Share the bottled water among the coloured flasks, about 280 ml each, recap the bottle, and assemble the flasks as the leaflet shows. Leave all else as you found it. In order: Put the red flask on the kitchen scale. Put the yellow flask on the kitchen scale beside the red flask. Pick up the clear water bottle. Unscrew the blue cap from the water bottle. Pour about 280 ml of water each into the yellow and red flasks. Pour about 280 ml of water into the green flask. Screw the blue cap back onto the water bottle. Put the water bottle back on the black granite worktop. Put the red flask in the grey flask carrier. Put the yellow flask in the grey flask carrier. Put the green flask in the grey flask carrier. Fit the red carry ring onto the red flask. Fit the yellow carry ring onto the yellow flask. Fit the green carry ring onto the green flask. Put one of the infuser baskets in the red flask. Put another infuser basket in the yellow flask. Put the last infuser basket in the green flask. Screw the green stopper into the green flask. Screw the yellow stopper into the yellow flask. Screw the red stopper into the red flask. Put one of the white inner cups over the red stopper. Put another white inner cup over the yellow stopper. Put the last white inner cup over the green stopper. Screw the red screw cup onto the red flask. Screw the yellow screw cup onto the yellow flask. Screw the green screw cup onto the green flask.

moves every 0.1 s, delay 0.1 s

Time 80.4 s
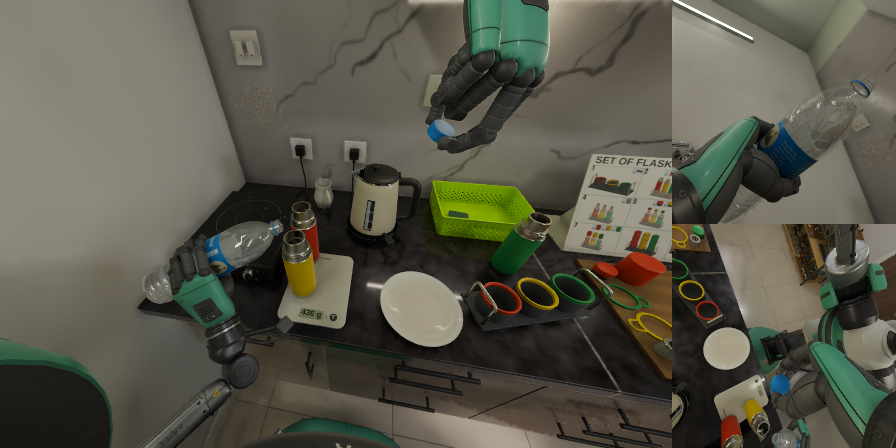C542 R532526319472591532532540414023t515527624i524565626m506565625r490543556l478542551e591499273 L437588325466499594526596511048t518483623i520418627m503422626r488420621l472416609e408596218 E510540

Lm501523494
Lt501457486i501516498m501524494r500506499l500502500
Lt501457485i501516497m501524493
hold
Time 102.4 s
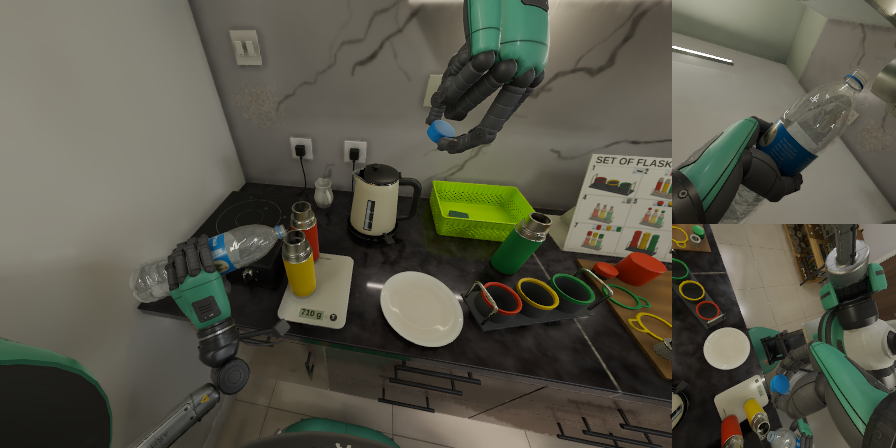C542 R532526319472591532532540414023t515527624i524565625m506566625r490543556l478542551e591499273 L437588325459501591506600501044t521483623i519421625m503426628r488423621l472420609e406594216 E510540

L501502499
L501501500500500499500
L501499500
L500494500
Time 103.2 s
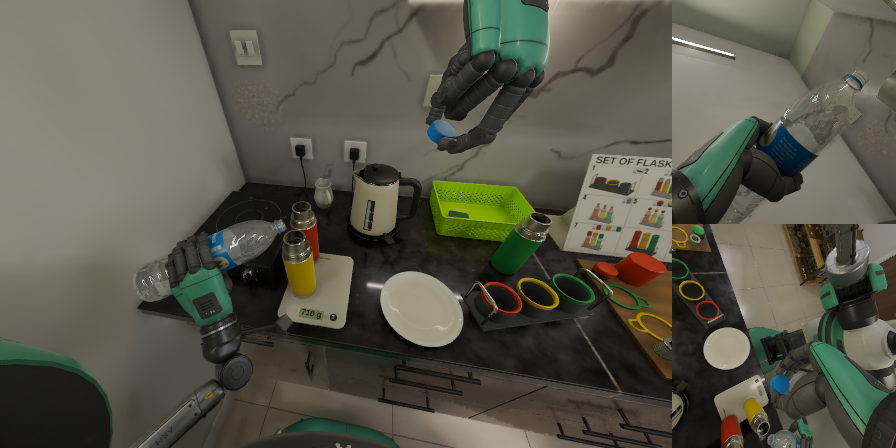C542 R532525319472591532532540414023t515527624i524565625m506566625r490543556l478542551e591499273 L437585328458505590509600499044t521483623i519420625m503426628r488423621l472421609e409596218 E510540

L505497532489498497500
L504499532489498496500
L504499528490498496500
L503499521492498497500
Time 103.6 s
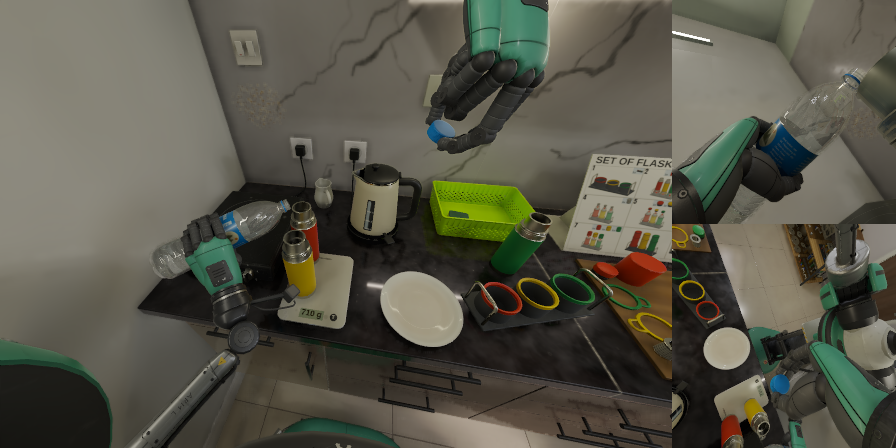C542 R532526319472591532532540414023t515527624i524565625m506566625r490543556l478542551e591499273 L438585341455520587515598485044t521483623i519420625m503426628r488423621l472421609e418603224 E510540

L503499513495499499500
L502499506497500500500
hold
hold
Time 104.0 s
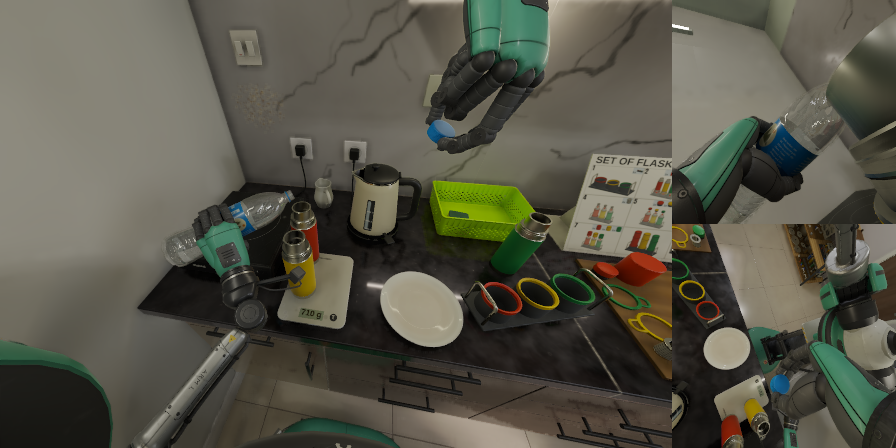C542 R532526319472591532532540414023t515527624i524565625m506566625r490543556l478542551e591499273 L439586346454526585517596480044t521483623i519420625m503426628r488423621l472421609e420605227 E510540

L500498499500500500500
hold
hold
hold
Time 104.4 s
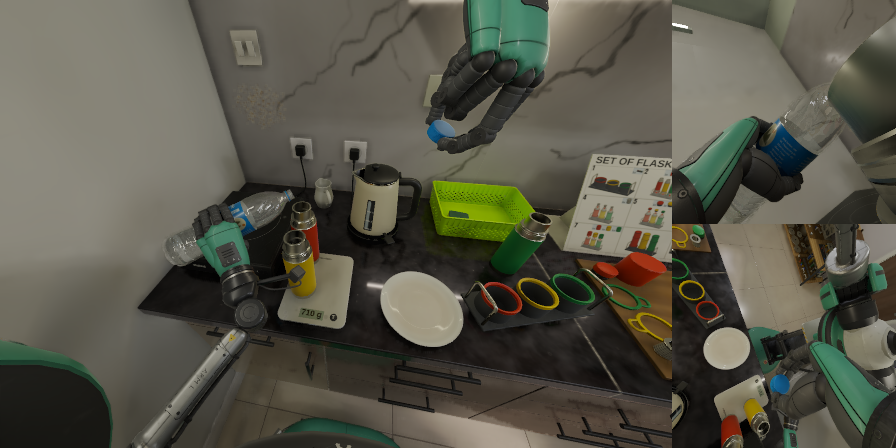C542 R532526319472591532532540414023t515527624i524565625m506566625r490543556l478542551e591499273 L439586346454526585518596480044t521483623i519420625m503426628r488423621l472421609e421605227 E510540

hold
hold
hold
hold
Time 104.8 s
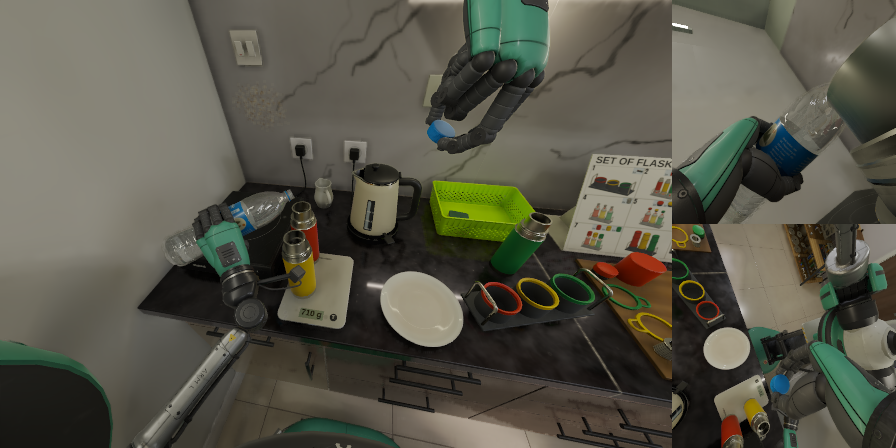C542 R532526319472591532532540414023t515527624i524565625m506566625r490543556l478542551e591499273 L439586346454526585518596480044t521483623i519420625m503426628r488423621l472421609e421605227 E510540

hold
Rm500491496
hold
hold
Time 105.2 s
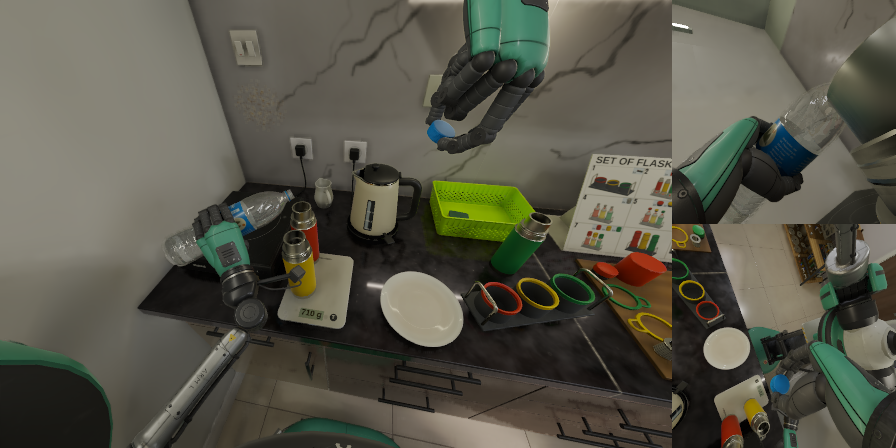C542 R532526319472591532532540414023t515527624i524565625m506565625r490543556l478542551e591499273 L439586346454526585518596480044t521483623i519420625m503426628r488423621l472421609e421605227 E510540

Rt502519495i498489497
Rt502520494
hold
hold
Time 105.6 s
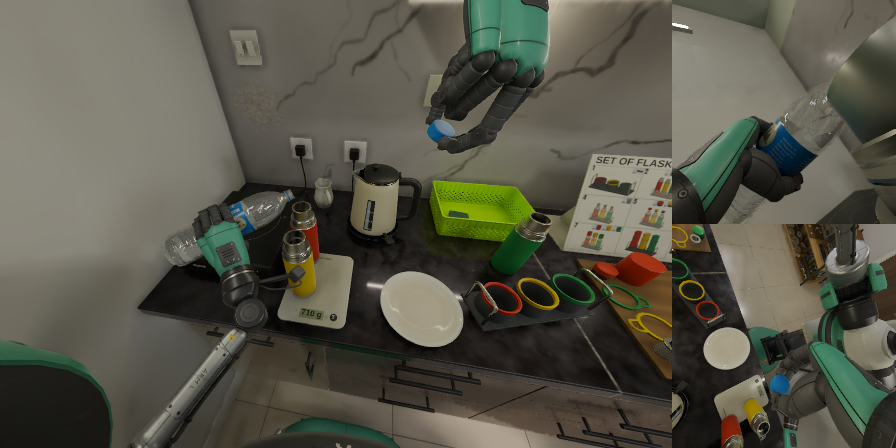C542 R532526319472591532532540414023t515527624i523565625m506565625r490543556l478542551e591499273 L439586346454526585518596480044t521483623i519420625m503426628r488423621l472421609e421605227 E510540

hold
hold
hold
hold
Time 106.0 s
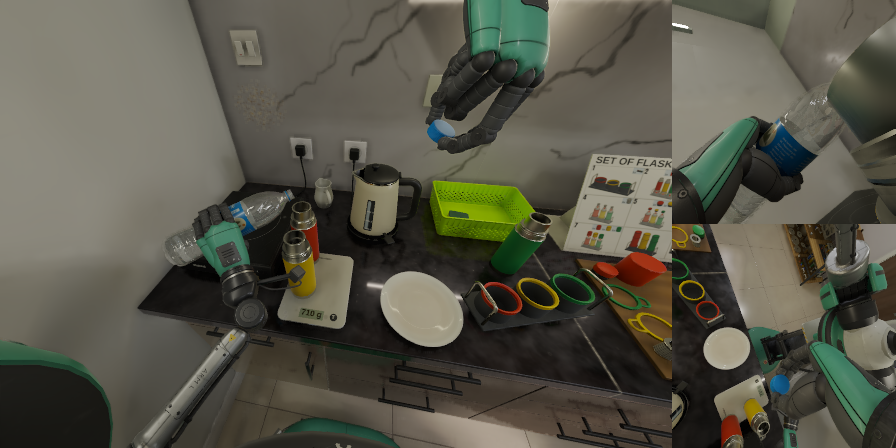C542 R532526319472591532532540414023t515527624i523565625m506565625r490543556l478542551e591499273 L439586346454526585518596480044t521483623i519420625m503426628r488423621l472421609e421605227 E510540

hold
hold
hold
hold
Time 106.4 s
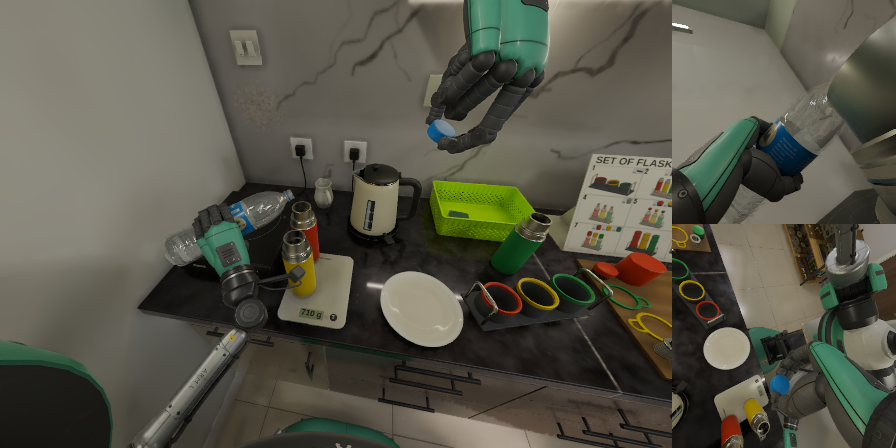C542 R532526319472591532532540414023t515527624i523565625m506565625r490543556l478542551e591499273 L439586346454526585518596480044t521483623i519420625m503426628r488423621l472421609e421605227 E510540

L500500500496501501500
L499502500493502502500
L499503501492502503500
L500503501492502504500
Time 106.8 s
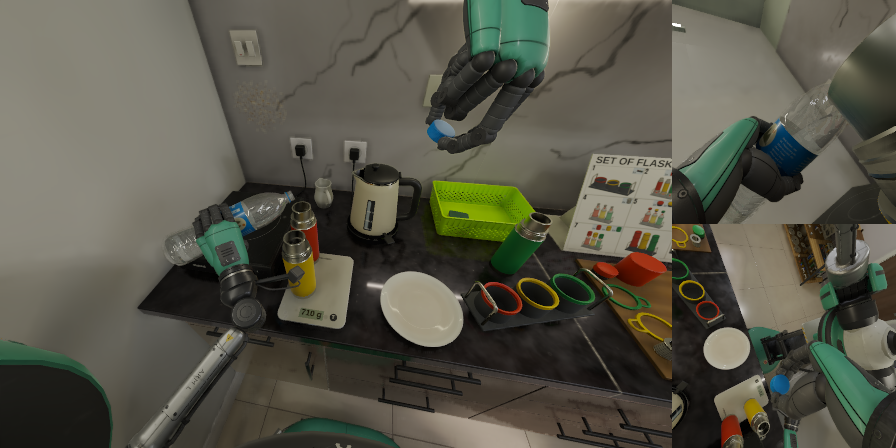C542 R532526319472591532532540414023t515527624i523565625m506565625r490543556l478542551e591499273 L438587346456530584516595474044t521483623i519420625m503426628r488423621l472421609e420604226 E510540

L500499500493502505500
L500494499494501506500
L500492499496500506500
L500492499497500506500
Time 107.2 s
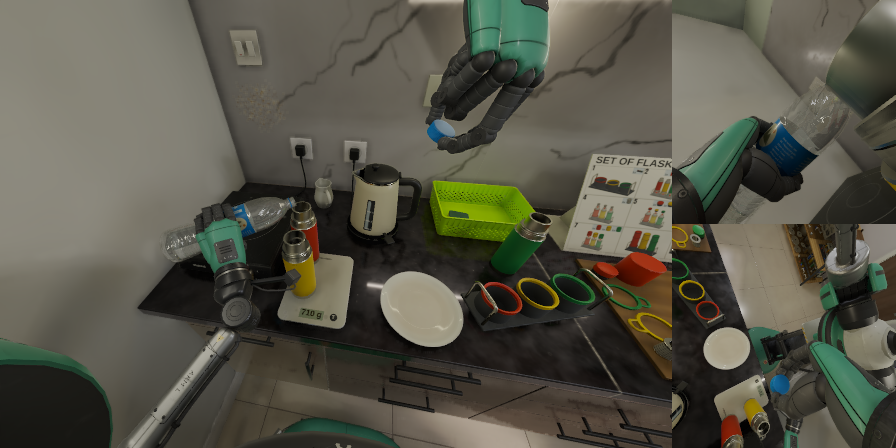C542 R532526319472591532532540414023t515527624i523565625m506565625r490543556l478542551e591499273 L438587347455535582510594466044t521483623i519420625m503426628r488423621l472421609e419603225 E510540

L500493499497500504500
L500494499498500503500
L500495499
L500497499499500501500
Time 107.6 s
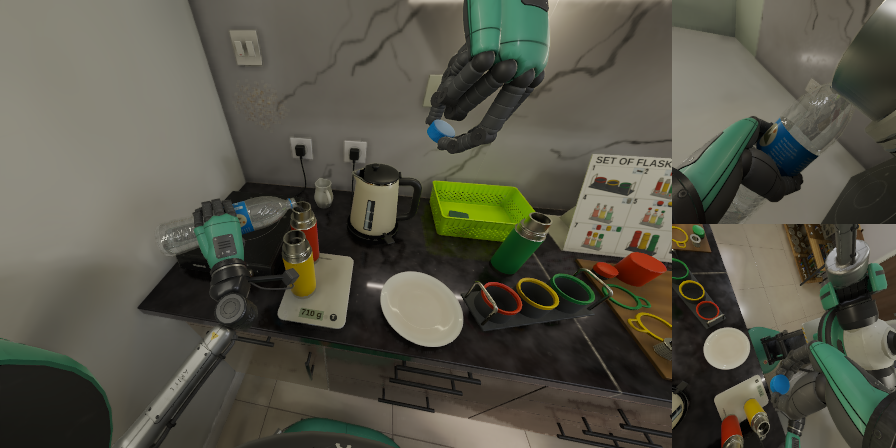C542 R532526319472591532532540414023t515527624i523565625m506565625r490543556l478542551e591499273 L438584347453534581503593462044t521483623i519421625m503426628r488423621l472421609e418603225 E510540

L501498499
hold
hold
hold
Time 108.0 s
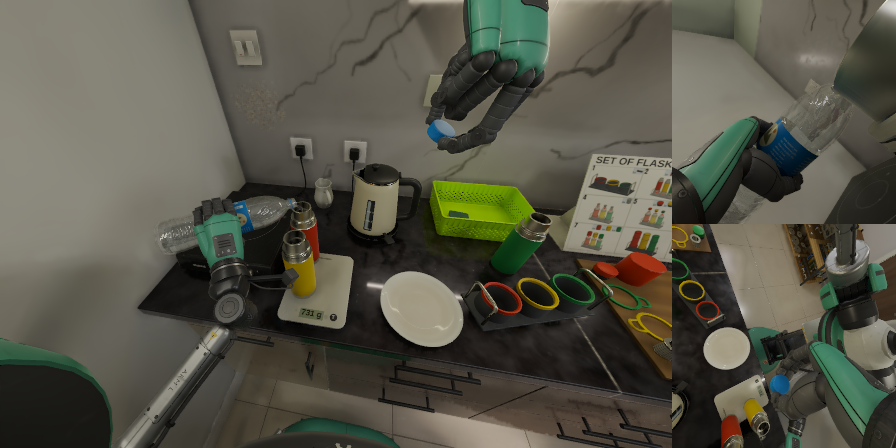C542 R532526319472591532532540414023t515527624i523565625m506565625r490543556l478542551e591499273 L438584346452535581502592462044t521483623i519420625m503426628r488423621l472421609e418603225 E510540

hold
hold
hold
hold
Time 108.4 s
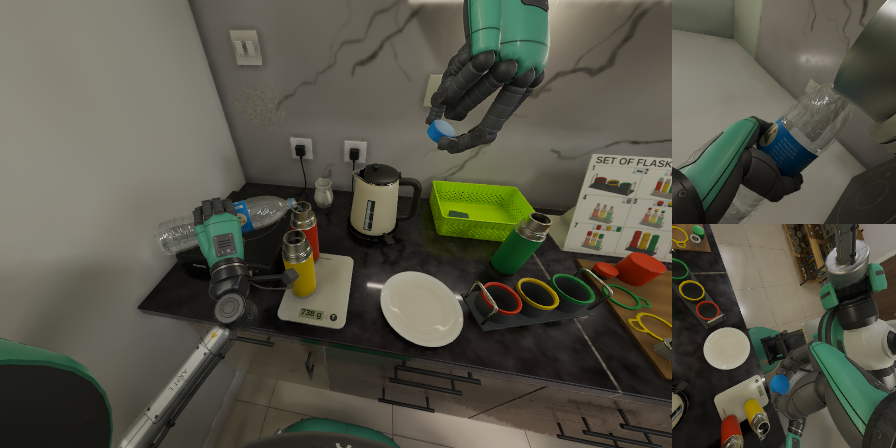C542 R532526319472591532532540414023t515527624i523565625m506565625r490543556l478542551e591499273 L438584346452535581503592462044t521483623i519421625m503426628r488423621l472421609e418603225 E510540

L500498499
hold
L500497499499500501500
hold
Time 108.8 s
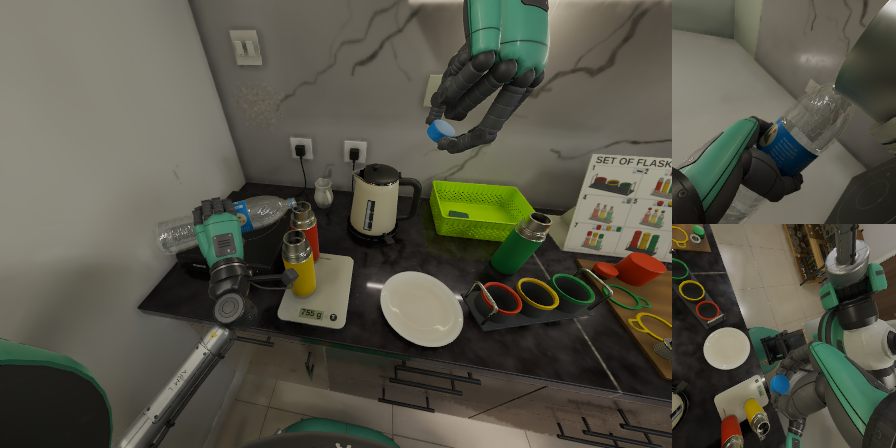C542 R532526319472591532532540414023t515527624i523565625m506565625r490543556l478542551e591499273 L438584346452535581502592462044t521483623i519421625m503426628r488423621l472421609e418603225 E510540

Rt501519494i499490497m500492497
L501497499
hold
hold
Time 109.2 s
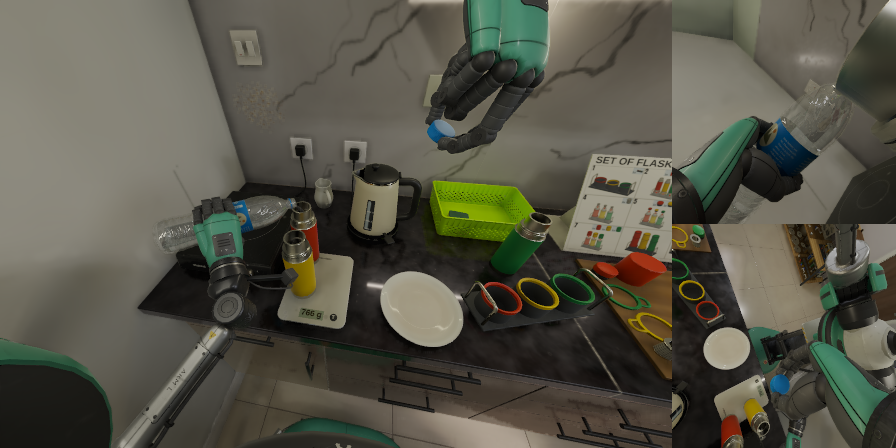C542 R532526319472591532532540414023t515527624i524565625m507566625r490543556l478542551e591499273 L438583346452535581502592461044t521483623i519420625m503426628r488423621l472421609e418603225 E510540

hold
hold
hold
hold
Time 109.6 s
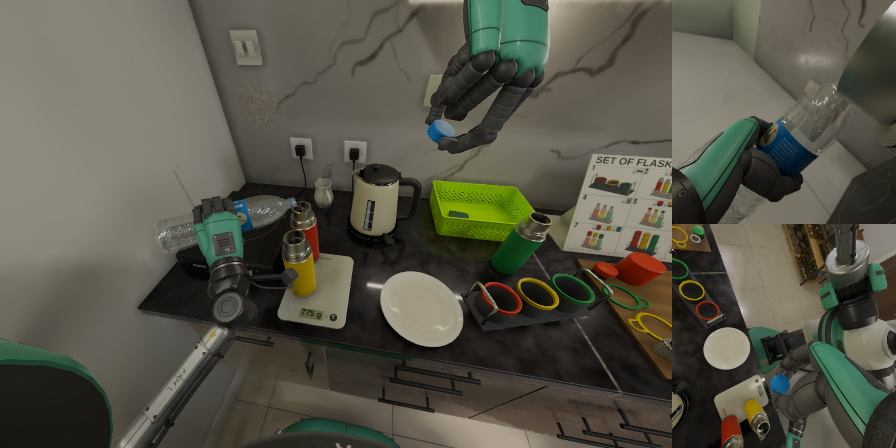C542 R532526319472591532532540414023t515527624i524565625m507566625r490543556l478542551e591499273 L438583346452535581502592461044t521483623i519420625m503426628r488423621l472421609e418603225 E510540

hold
L500499499500500501500
L500498499
hold
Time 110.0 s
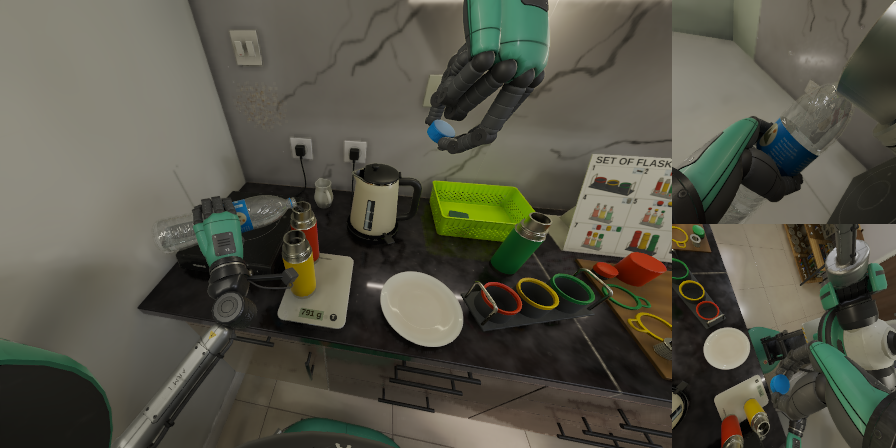C542 R532526319472591532532540414023t515527624i524565625m507566625r490543556l478542551e591499273 L438583346452534581501592461044t521483623i519420625m503426628r488423621l472421609e418603225 E510540

L501498500499500500500
Rt503519494 L501498500
hold
L500498499
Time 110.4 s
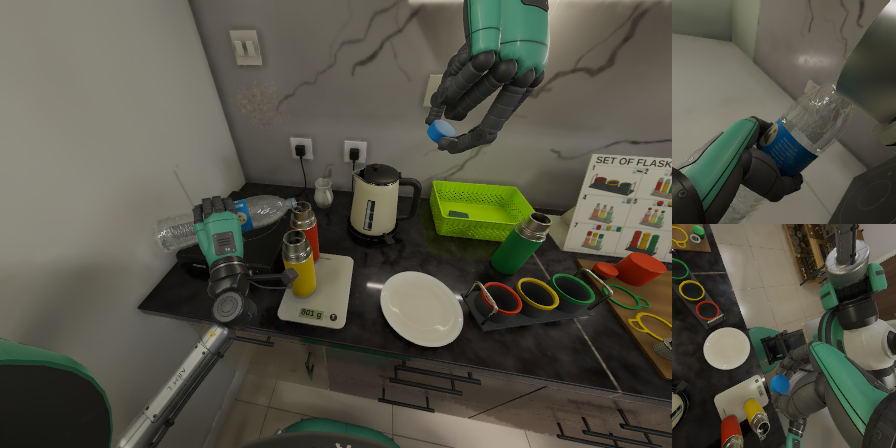C542 R532526319472591532532540414023t515527624i524565625m507566625r490543556l478542551e591499273 L438583347452535580500592461044t521483623i519420625m503426628r488423621l472420609e418603225 E510540

hold
hold
hold
hold
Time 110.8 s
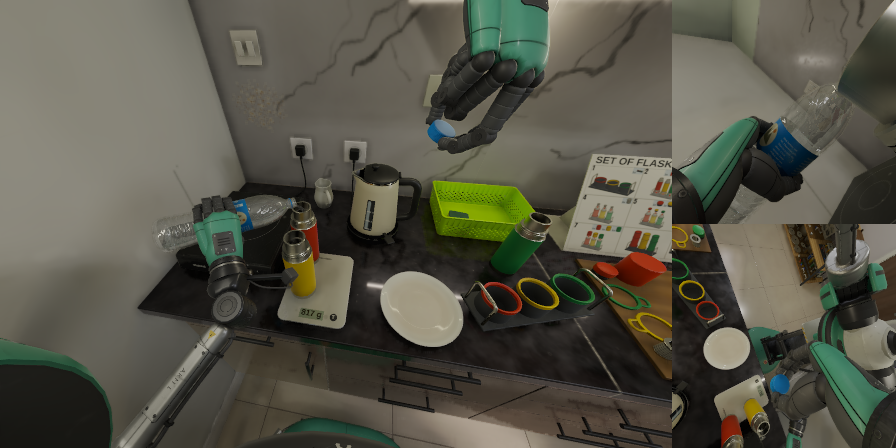C542 R532526319472591532532540414023t515527624i524565625m507566625r490543556l478542551e591499273 L438583347452534580500592461044t521483623i519420625m503426628r488423621l472420609e418603225 E510540

Rt503520494i498489497m500491497
hold
hold
L500498499
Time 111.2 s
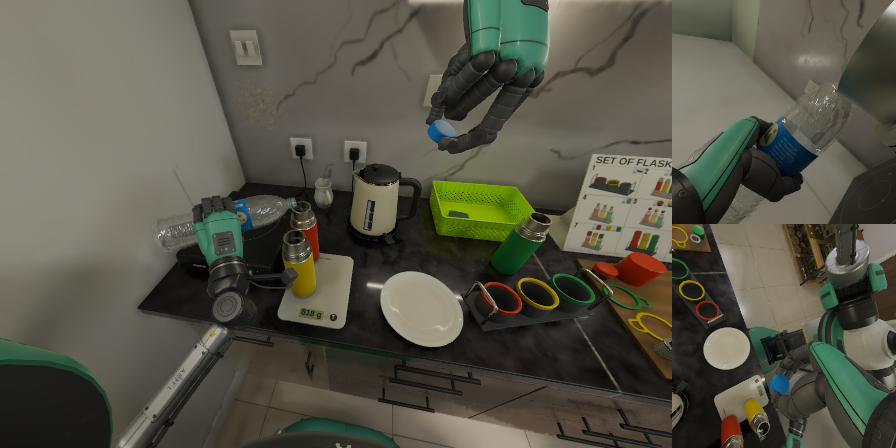C542 R532526319472591532532540414023t516527624i524565626m507566625r490543556l478542551e591499273 L438583347452534580500592461044t521483623i519420625m503426628r488423621l472420609e418603225 E510540

Rt502519495 L500498499499500501500
hold
L501498499
Rt502518495i498490497m499492497 L501497499
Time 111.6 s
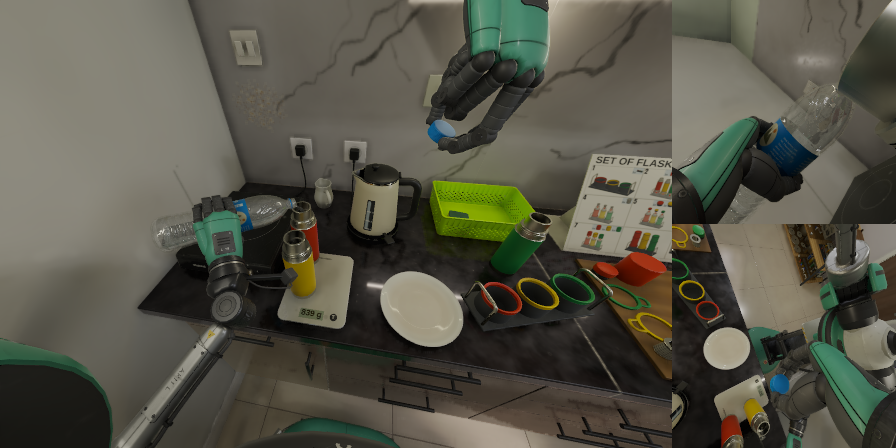C542 R532526319472591532532540414023t516527624i524565626m507565625r490543556l478542551e591499273 L438583346451534580499592460044t521483623i519420625m503426628r488423621l472420609e418603225 E510540

Rt501517495m499493497 L501497500500500500500
Rt501516495i498491497 L500498500
hold
Rt502517495 L500499499
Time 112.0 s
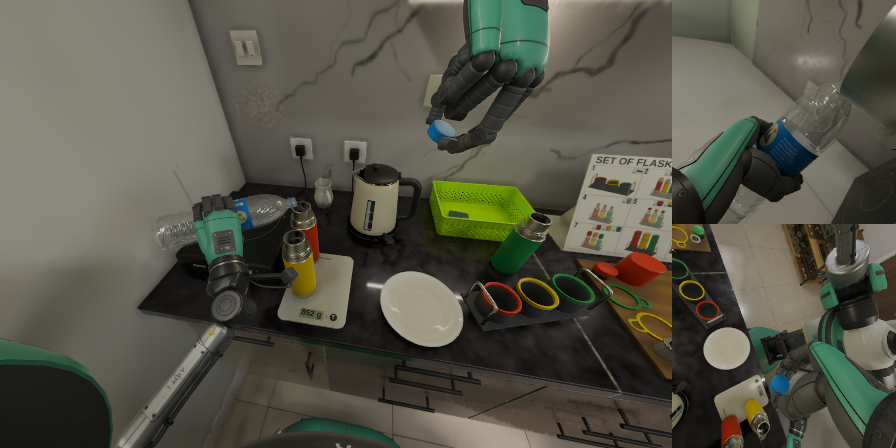C542 R532526319472591532532540414023t516527624i523565625m506565625r490543556l478542551e591499273 L438582347451534580499592460044t521483623i519420625m503426628r488423621l472420609e418603225 E510540

Rt502521494i498489497m500491497
Rt502525492i498487496m500490496
Rt502525491m500489496
hold
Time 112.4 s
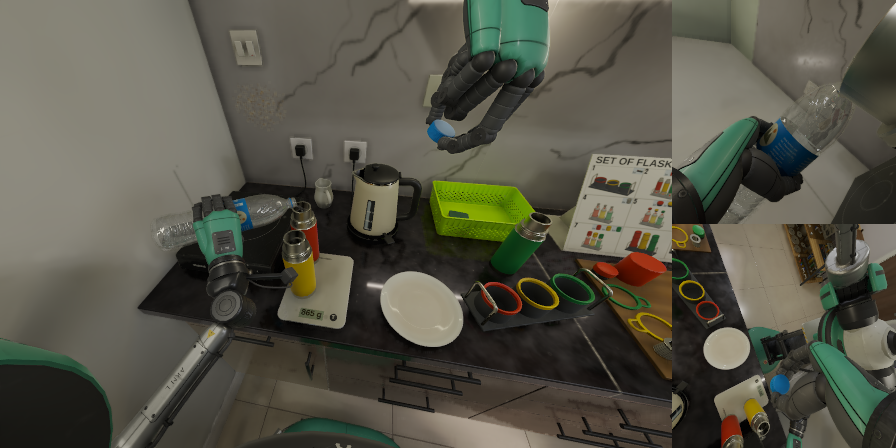C542 R532526319472591532532540414023t516527624i523565625m506565625r490543556l478542551e591499273 L438582346451534580499592460044t521483623i519420625m503426628r488423621l472420609e418603225 E510540

Rt502524492
Rt502523492
hold
Rt502521494i499488497m500490497
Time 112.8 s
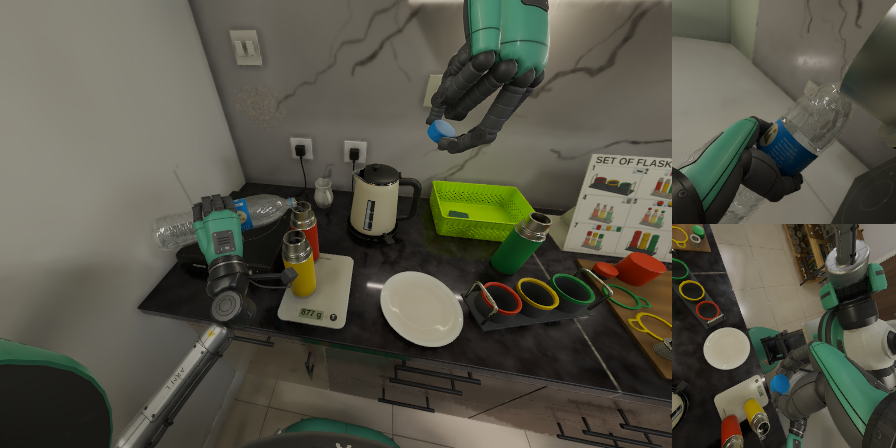C542 R532526319472591532532540414023t515528624i523565625m507566625r490543556l478542551e591499273 L438582346451534580499592460044t521483623i519420625m503426628r488423621l472420609e418603225 E510540

Rt502520494i499489497m500491497 L500498499499500501500
Rt501519495
Rt501517495i498490497m499492497 L501498499
Rt501515496i498491497m499493497 L501498500
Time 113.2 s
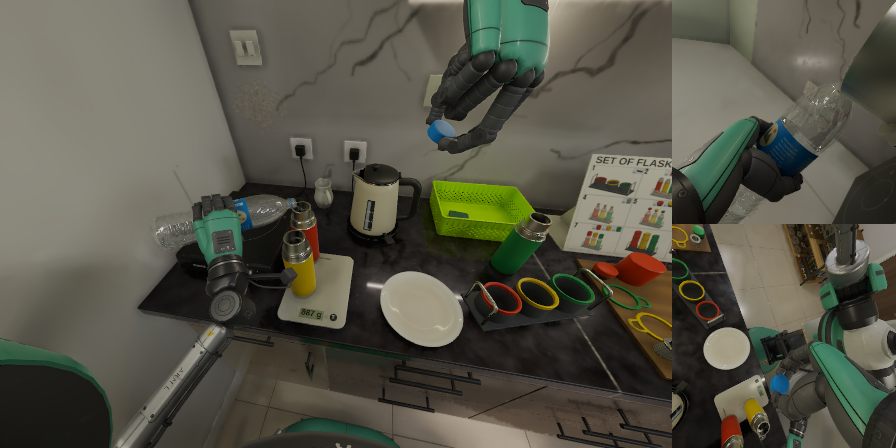C542 R532526319472591532532540414023t515527624i524565626m507566625r490543556l478542551e591499273 L438582346451534580498591460044t521483623i519420625m503426628r488423621l472420609e417603225 E510540

Rt502514496i499492497
hold
Rt502517495i499491497m500492497 L500498499
Rt502522493i498489497m500491496
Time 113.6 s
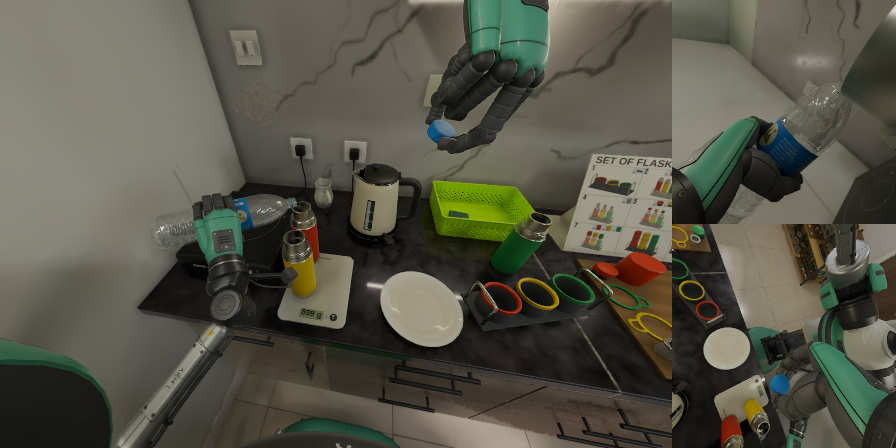C542 R532526319472591532532540414023t515527624i524565625m506565625r490543556l478542551e591499273 L438582347451534580498591460044t521483623i519420625m503426628r488423621l472420609e418603226 E510540

Rt502525491i498487496m500489495
Rt502526491
Ri498486496
Rm500488496
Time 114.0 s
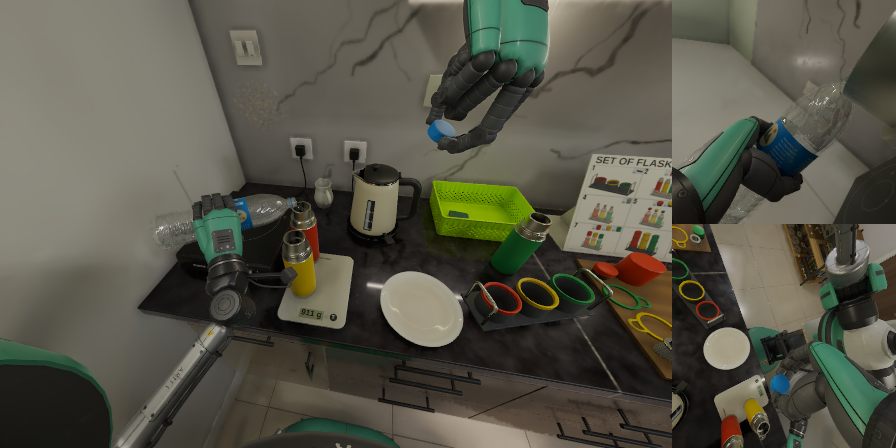C542 R532526319472591532532540414023t515528624i524565625m507565625r490543556l478542551e591499273 L438582346451534580498591460044t521483623i519420625m503426628r488423621l472420609e418603226 E510540

Rt503525492i498487496
Rt503523492m499489496
Rt502521493i498489496m499490496 L500499499500500501500
Rt502519494i498490497m499491497 L500498499
